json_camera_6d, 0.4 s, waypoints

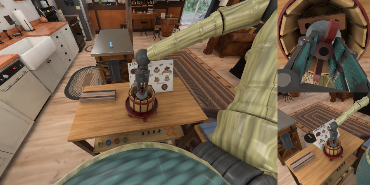R 23 -27 687, 0 68 73, 97 19 -17, 29. Base. Camera 707, 0 -69 -72
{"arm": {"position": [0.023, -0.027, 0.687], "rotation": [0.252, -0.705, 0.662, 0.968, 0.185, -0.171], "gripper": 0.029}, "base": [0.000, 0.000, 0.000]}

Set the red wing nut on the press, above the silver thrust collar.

{"arm": {"position": [0.022, -0.027, 0.686], "rotation": [0.550, -0.605, 0.575, 0.835, 0.407, -0.371], "gripper": 0.020}, "base": [0.000, 0.000, 0.000]}
